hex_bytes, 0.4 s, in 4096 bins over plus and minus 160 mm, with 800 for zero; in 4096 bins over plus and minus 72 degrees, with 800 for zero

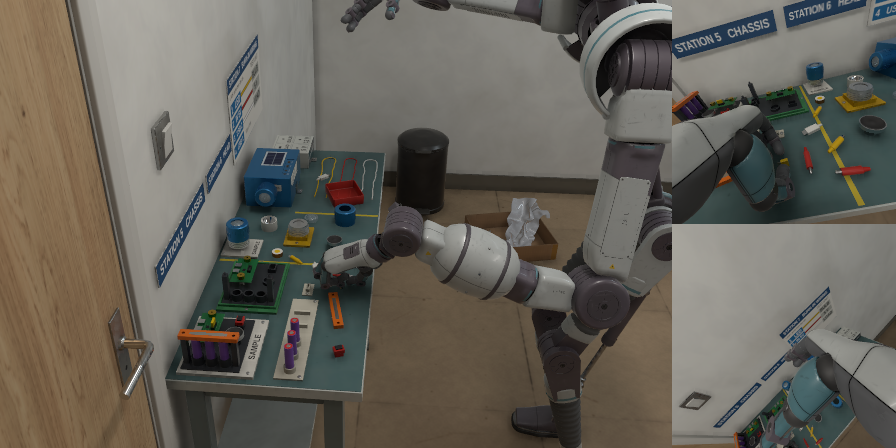R 71 434 1591, -53 51 -67, -62 30 72, 119, tips 21 -14 152, 30 130 154, 6 130 155. L 3 996 1347, -7 95 31, 100 5 7, 9, tips 24 -38 133, 26 -79 135, 9 -55 94. Base. Camera 1807, 0 52 85, 100 1 0

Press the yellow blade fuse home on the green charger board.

8008008008008008000008008008008008008008008008008077F77BB83D63180EEDE800800800800800800800800800800800800
